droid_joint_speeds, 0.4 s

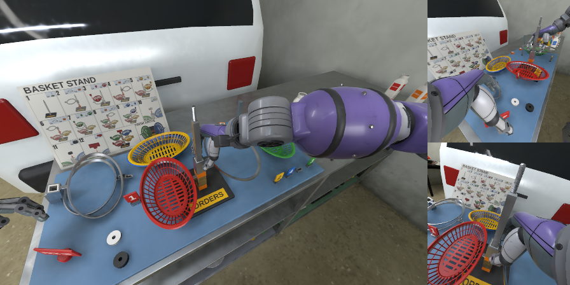R joints 110 53 -88 130 49 -57 79, 468 -40 942, -1 35 -94, 96 26 8, 40, tips 15 19 125, 24 74 126, 7 74 126, -10 40 66. L joints 80 113 -71 125 138 -39 -26, 332 318 945, -17 -46 -87, -94 34 0, 86, tips 15 5 124, 24 -94 126, 6 -98 125, -10 -40 66. Torso joints 389. Base. Head -11 44. Camera 180 -16 1273, 71 -14 -69, -19 -98 0

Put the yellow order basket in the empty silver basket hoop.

[0.21, 0.40, 0.12, -0.12, 0.77, 0.14, -0.70, 0.58, 0.000, 0.000, 0.000, 0.000, 0.000, 0.000, 0.000, 0.000, 0.000, 0.000, 0.000, 0.000, -0.52, -0.78, 0.86, -0.03, -1.44, -0.05, 1.58, 0.47, 0.000, -0.040, 0.000, 0.000, 0.038, 0.000, 0.000, 0.037, 0.000, 0.000, 0.000, 0.000, 0.000, 0.000, 0.000, 0.000, 0.00, 0.00]
